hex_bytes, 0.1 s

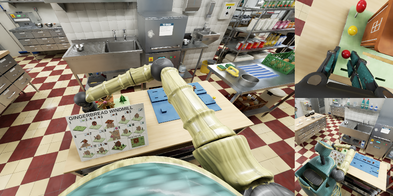R -395 662 479, -8 97 23, 95 0 32, 32. Base. Head -8 45. Camera 1565, 0 71 70, 100 0 0

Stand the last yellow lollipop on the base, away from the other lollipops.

7FD8027D4800800800B6A800800800800800
